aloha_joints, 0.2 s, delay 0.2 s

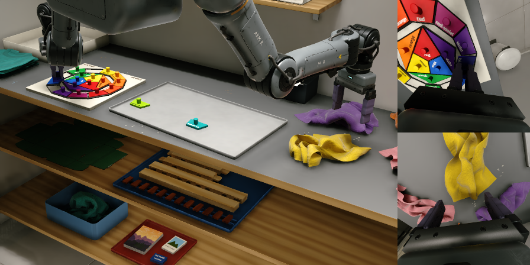R joints 32 -1 -1 64 3 -96 7, 607 -236 124, 0 0 -100, 15 99 0, 94. L joints -1 11 58 87 48 -99 -35, 182 654 74, 0 0 -100, -94 33 0, 13. Torso joints 558. Base. Camera -629 -980 768, 59 66 -46, 75 -66 2
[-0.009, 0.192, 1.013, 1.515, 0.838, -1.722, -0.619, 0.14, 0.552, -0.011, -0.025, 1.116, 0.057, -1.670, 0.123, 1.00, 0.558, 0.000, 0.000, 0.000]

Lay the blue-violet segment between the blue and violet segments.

[0.021, 0.211, 1.055, 1.451, 0.883, -1.679, -0.546, 0.00, 0.552, -0.011, -0.025, 1.116, 0.057, -1.670, 0.123, 1.00, 0.558, 0.000, 0.000, 0.000]
